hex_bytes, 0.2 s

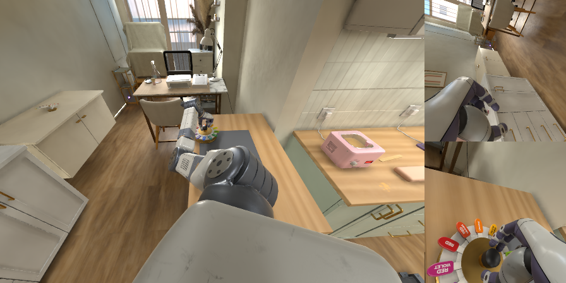R -48 552 757, -1 100 -1, 64 1 77, 39, tips 15 19 125, 24 74 126, 6 73 126, -10 39 61, -22 40 55. L -511 316 -281, -57 82 2, 6 6 -100, 12, tips 15 -28 125, 16 -66 126, 7 -43 74, -10 -40 66, -22 -39 59. Base. Head -73 42. Camera 640, 0 67 74, 100 0 0

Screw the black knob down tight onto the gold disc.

8087FD8038097FB2B697780080080080080080080080080080080A81080A7E7817800800800800800800E10800800800800800800800800800800800800800800800800800800800800
